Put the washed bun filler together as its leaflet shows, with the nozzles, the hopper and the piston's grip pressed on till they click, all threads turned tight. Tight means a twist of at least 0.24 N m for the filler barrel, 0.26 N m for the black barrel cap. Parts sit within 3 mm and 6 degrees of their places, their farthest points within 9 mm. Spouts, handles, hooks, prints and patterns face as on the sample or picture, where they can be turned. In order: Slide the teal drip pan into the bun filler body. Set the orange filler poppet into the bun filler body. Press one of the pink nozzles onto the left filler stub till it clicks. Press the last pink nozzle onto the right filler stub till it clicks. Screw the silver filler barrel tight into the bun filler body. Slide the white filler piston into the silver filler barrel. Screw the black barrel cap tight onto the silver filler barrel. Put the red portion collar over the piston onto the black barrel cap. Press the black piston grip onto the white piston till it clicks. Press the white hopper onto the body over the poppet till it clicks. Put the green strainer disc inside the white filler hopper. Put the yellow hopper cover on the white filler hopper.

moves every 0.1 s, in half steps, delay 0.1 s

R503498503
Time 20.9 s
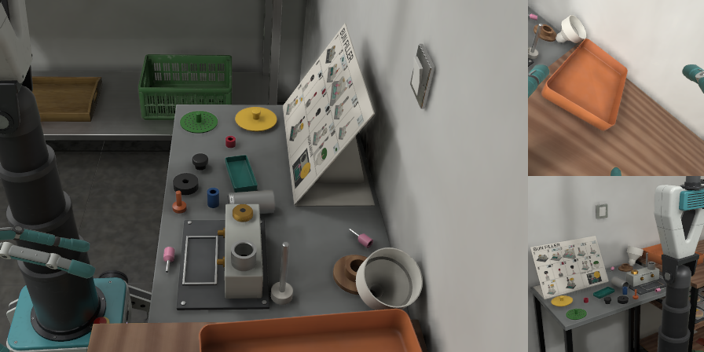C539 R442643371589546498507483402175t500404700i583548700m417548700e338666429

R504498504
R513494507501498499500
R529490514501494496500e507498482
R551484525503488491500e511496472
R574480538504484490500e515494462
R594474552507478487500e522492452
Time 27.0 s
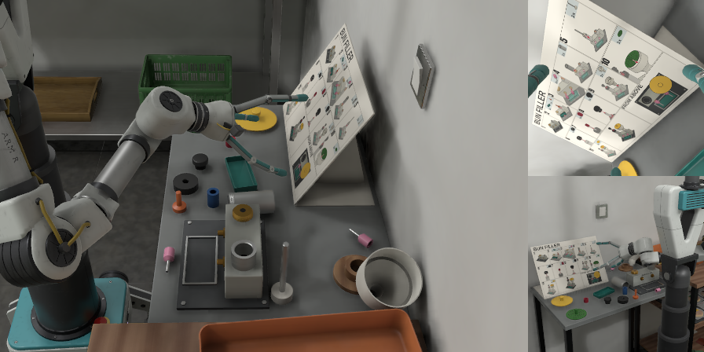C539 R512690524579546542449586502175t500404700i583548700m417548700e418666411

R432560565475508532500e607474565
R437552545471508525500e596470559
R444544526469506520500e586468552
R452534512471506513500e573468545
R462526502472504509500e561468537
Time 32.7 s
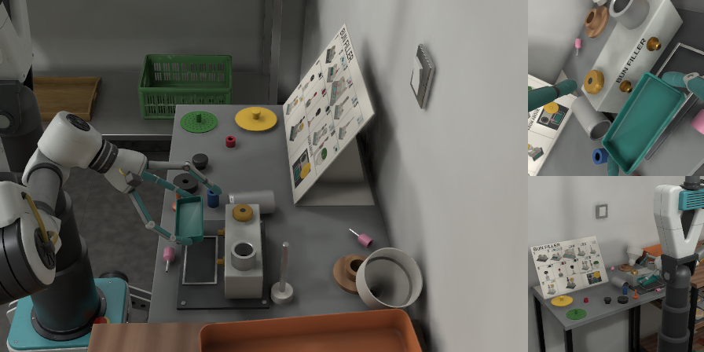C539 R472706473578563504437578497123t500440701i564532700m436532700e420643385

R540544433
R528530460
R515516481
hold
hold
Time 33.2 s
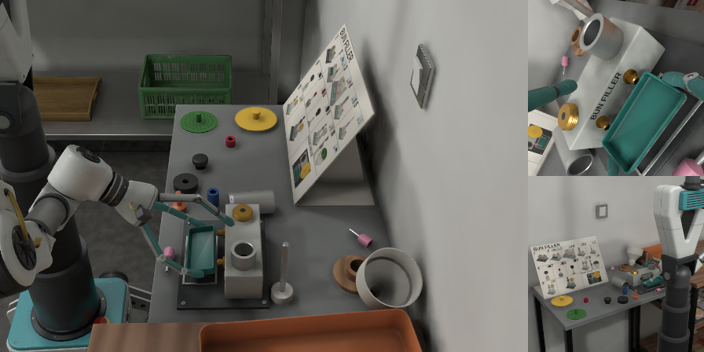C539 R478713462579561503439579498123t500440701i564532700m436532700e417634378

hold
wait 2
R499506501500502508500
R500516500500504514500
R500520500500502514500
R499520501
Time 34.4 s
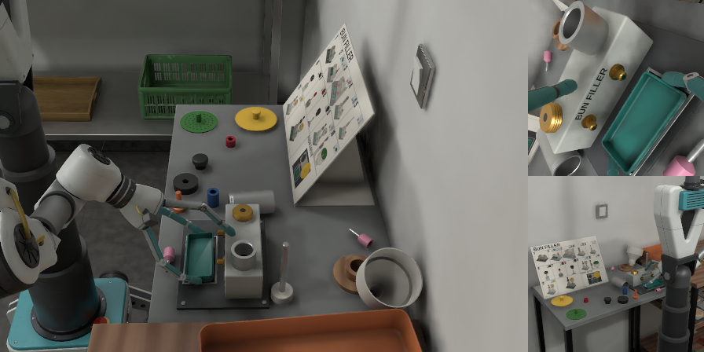C539 R478719461572570502430572499123t500440701i564531700m436532700e418634378

hold
R501502501
R500502500500500503500
hold
hold
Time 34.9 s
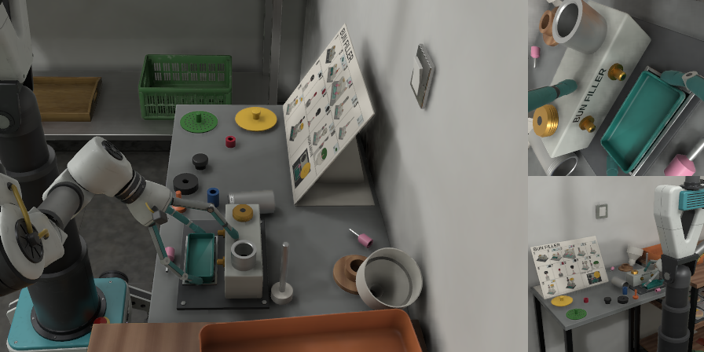C539 R479719462566575502425566499122t500439701i564530700m436531700e420632378

hold
R499500501
R501500501
Ri486499501
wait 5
R501502501
hold
hold
R499502501500500494500
R494504503498500490500
R493504502498500490500
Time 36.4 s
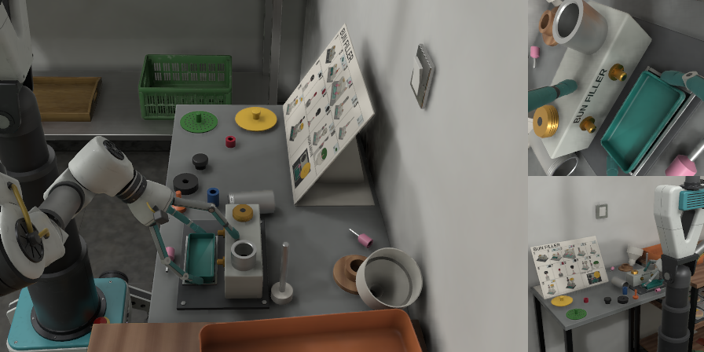C539 R479719462566575502425566499122t500440701i564530700m436531700e420632378

hold
hold
hold
hold
hold
hold
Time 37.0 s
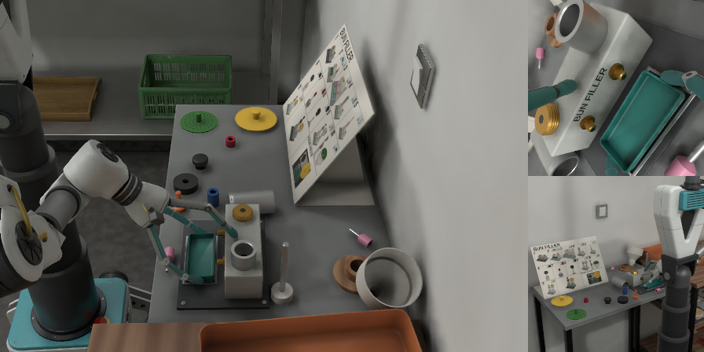C539 R479719462569573502427569498122t500440701i564530700m436530700e420633378

R499498501500500500500
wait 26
R497500503
R494502503
hold
Rt500499500i487498501m513499501
R496502501t500495500i492501501m508502501
R496502501497498500500t500486499i500506500m499507500
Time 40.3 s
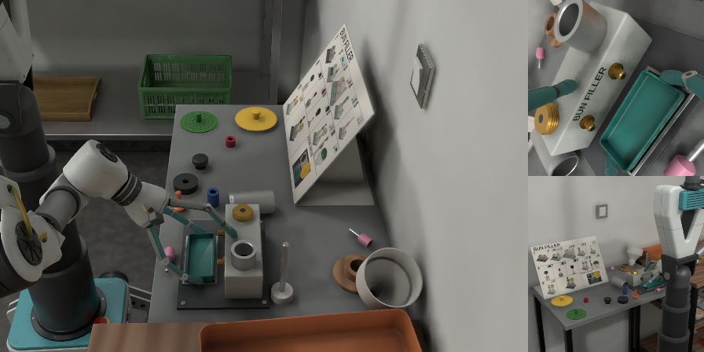C539 R478719462569573501427569498122t500439701i565529700m436529700e419633378

Rt500481499i506510500m493510500
Rt500485499i507511500m492511500
Ri506511499m490513498
R496500501i504509499m489515498
R484480502500500500500t500499500i502508499m492515497
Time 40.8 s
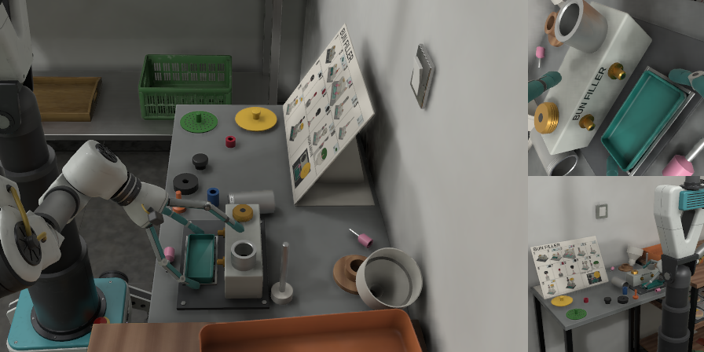C539 R478719462569573502427569497148t500419700i571537700m429536700e419633378

R470460505i502508499m496512498
R451446528501496499500i501506499m498510498
R443440556501488499500i499499500m502499500
R436450586501480499500i498496501m504494502
R437462606500474497500m504493502
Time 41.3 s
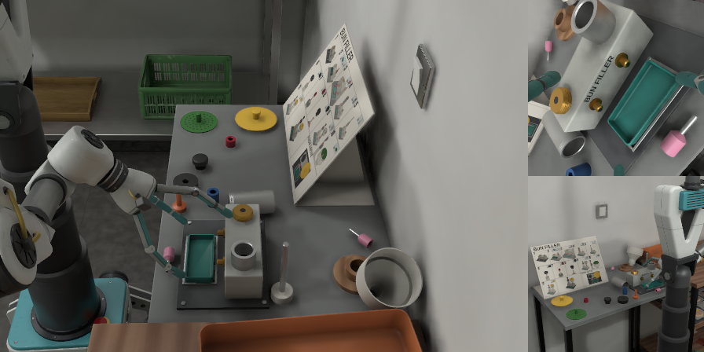C539 R471712466569573504428569496157t500418700i572545699m426547698e418633378

R437474617500472497500i499497500e521558548
R438482621500470497500t500502500i499498500m502497500e525562558
R444488618500470497500t500508500i494496500m506496500
R451494611500472497500t500511500i490494500m510494500
R461504593500478497500t500511500i490494500m510494500
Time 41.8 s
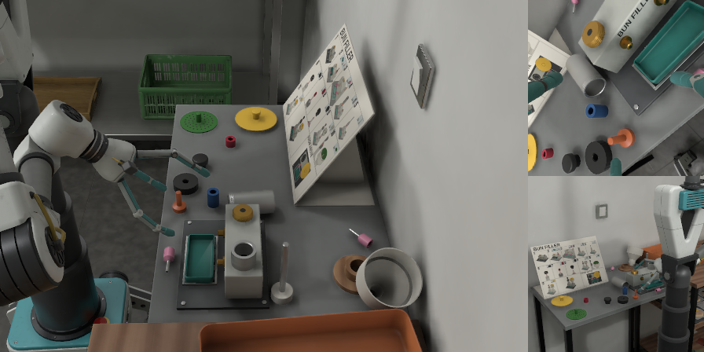C539 R460707489568571517431570482143t500423700i568539700m433539700e422645388

R471510573500486497500t500511500i490494500m510494500
R482510547501492499500t500511500i490494500m510494500
R492506526t500511500i490494500m510494500
Rt500511500i490494500m510494500
Rt500511500i490494500m510494500
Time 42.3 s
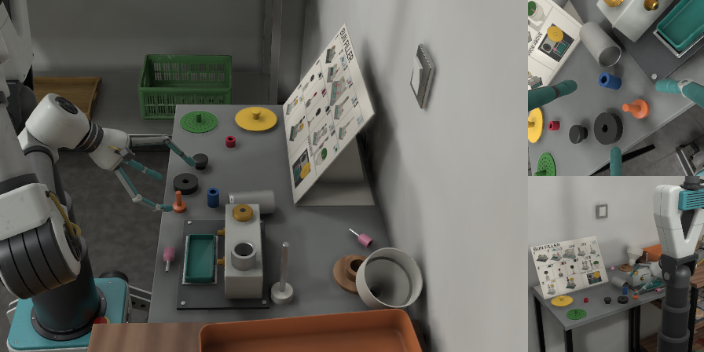C539 R456709501567571523433571477105t500441700i551529700m449529700e424653397

Rt500512500i490494500m510494500
Rt500512500i490494500m510494500
Rt500512500i490494500m511494500
R497498503t500512500i489494500m511494500
R500502503t500512500i489494500m511494500
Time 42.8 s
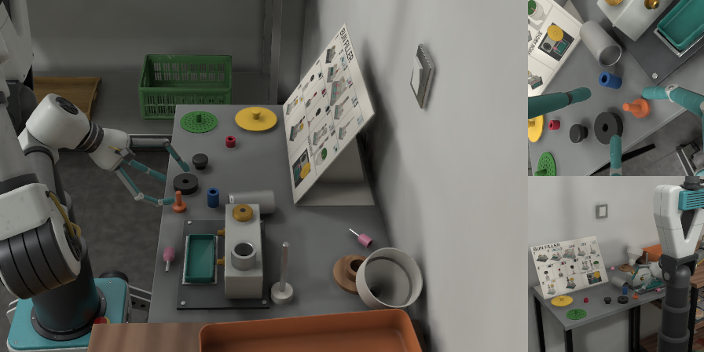C539 R456709501567571523433571477069t500460700i536520700m465520700e424653397

R506518506t500512500i489494500m511494500
R511534508t500513500i489494500m511494500
R516546510t500512500i489494500m511494500
R514546508t500506500i495497500m504497500
R511534505t500506500i495497500m505497500
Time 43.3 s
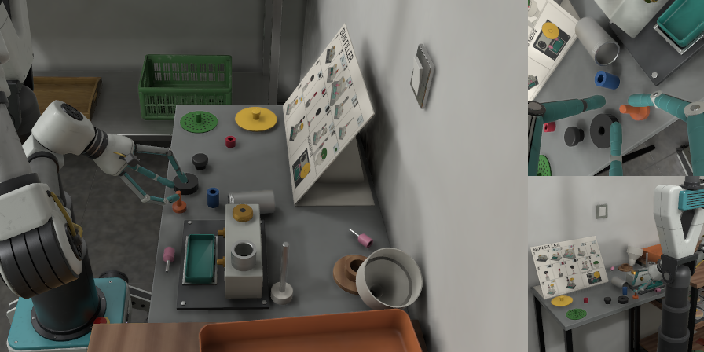C539 R458714502567571523433571477030t500480700i519511700m481511700e424654398

Rt500506500i495497500m505497500
hold
R499500501t500506500i495497500m505497500
Rt500505500i495497500m505497500
Ri495497500
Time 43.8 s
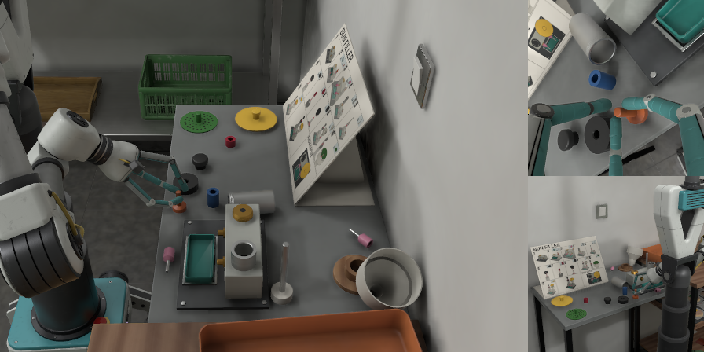C539 R459718502567571523433571477014t500488700i512507700m488507700e425654398

Ri499499500m501500500
Rt500504498i494497497m506497497
Rt500507497i491495496m509495496
hold
Rt500506498i491496497m509496497
